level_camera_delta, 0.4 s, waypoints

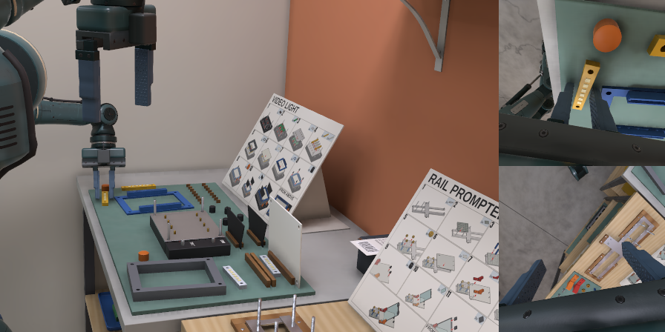R -156 175 869, 0 100 0, 37 0 93, 110. L -352 596 1744, 8 93 -37, 98 0 20, 24. Base. Camera 620, 1 28 96, 100 -4 0

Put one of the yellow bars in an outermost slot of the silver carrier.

L500500500500500500476 B500500500
